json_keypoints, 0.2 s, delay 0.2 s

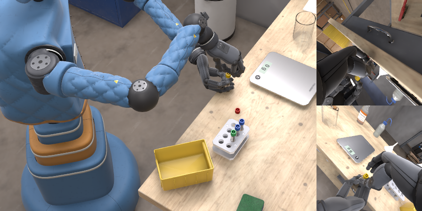R 646 -236 96, 1 0 -100, 88 -48 0, 32, tips 16 22 123, 26 71 125, 6 71 124, -13 41 67. L 659 -237 30, 88 -48 -3, 46 82 33, 0, tips 27 -50 119, 25 -60 123, 6 -33 82, -13 -48 117. Camera 314 -1375 1409, 5 62 -78, 98 -17 -7
{"right": {"points": [644.8, -236.3, 216.4, 622.9, -223.1, 96.2, 668.6, -248.3, 96.5], "thumb": [16.4, 22.2, 123.3], "index": [25.7, 70.9, 124.6], "middle": [5.6, 71.0, 124.5], "ring": [-13.1, 40.5, 66.9]}, "left": {"points": [553.3, -179.6, 34.1, 663.2, -228.7, 33.4, 654.0, -245.2, 26.8], "thumb": [27.1, -49.8, 118.8], "index": [24.8, -60.4, 122.9], "middle": [5.6, -32.7, 81.9], "ring": [-12.7, -48.0, 117.4]}}

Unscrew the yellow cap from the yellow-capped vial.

{"right": {"points": [645.7, -234.7, 210.6, 631.3, -213.8, 90.4, 661.7, -255.8, 90.7], "thumb": [16.5, 22.0, 123.5], "index": [25.5, 70.2, 124.5], "middle": [5.6, 70.2, 124.0], "ring": [-13.4, 40.5, 67.1]}, "left": {"points": [553.4, -179.5, 33.2, 663.4, -228.5, 32.6, 654.1, -245.1, 25.9], "thumb": [26.5, -64.8, 110.3], "index": [23.7, -47.6, 118.3], "middle": [5.6, -37.8, 92.2], "ring": [-11.8, -39.3, 111.5]}}
